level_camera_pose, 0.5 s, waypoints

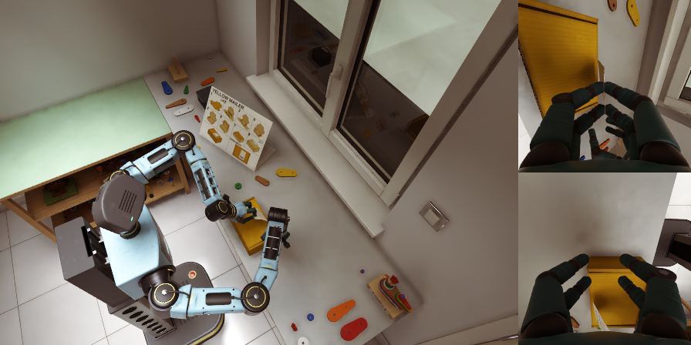R 67 1306 538, 0 100 0, -87 0 -50, 40, tips 19 -29 131, 19 28 131, -19 28 131, -19 -28 131. L -36 1257 642, 57 75 34, 64 -67 38, 0, tips 18 4 130, 19 -7 130, -19 -5 129, -19 6 130. Base. Camera 2197, 0 83 56, 100 0 0
R517827385500600500413500450040t500500500i500500500m500500500r500500500 L491814410557575534564433538000t500500500i500500500m500500500r500500500 B500500500

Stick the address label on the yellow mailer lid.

R517827385500600500413500450041 L492814408558574534564433538000t500489494i500513493m500513493r500485492
